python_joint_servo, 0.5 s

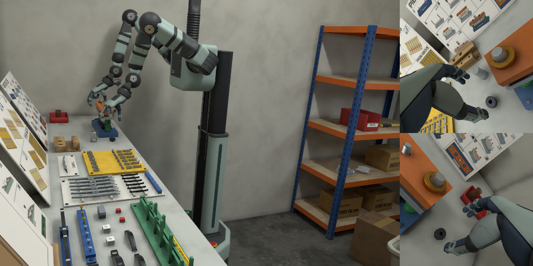R joints 134 14 0 124 1 28 -14, 478 -236 99, 0 0 -100, 100 2 0, 64, tips 13 0 105, 20 76 106, 5 77 106, -8 34 53. L joints 123 5 38 121 53 24 33, 467 121 99, -1 -1 -100, -96 -28 1, 64, tips 13 -1 105, 20 -77 105, 5 -77 105, -8 -34 53. Torso joints 801. Base. Camera 734 1629 470, -41 -87 -26, -91 40 8
right.servo_j([2.332, 0.238, 0.002, 2.164, 0.017, 0.480, -0.248])
right.gripper.move(0.064)
right.move_thumb(0.013, 0.000, 0.105)
right.move_index(0.020, 0.076, 0.106)
right.move_middle(0.005, 0.077, 0.106)
right.move_ring(-0.008, 0.034, 0.053)
left.servo_j([2.140, 0.092, 0.664, 2.109, 0.924, 0.414, 0.577])
left.gripper.move(0.064)
left.move_thumb(0.013, -0.001, 0.105)
left.move_index(0.020, -0.077, 0.105)
left.move_middle(0.005, -0.077, 0.105)
left.move_ring(-0.008, -0.034, 0.053)
torso.move(0.801)
base.move(0.000, 0.000, 0.000)

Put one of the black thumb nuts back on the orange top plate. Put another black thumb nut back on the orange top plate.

right.servo_j([2.158, 0.260, -0.002, 2.089, -0.028, 0.578, -0.288])
right.gripper.move(0.063)
right.move_thumb(0.013, 0.001, 0.105)
right.move_index(0.020, 0.077, 0.106)
right.move_ring(-0.008, 0.033, 0.056)
left.servo_j([1.996, 0.053, 0.588, 2.046, 0.900, 0.525, 0.609])
left.move_ring(-0.009, -0.034, 0.055)
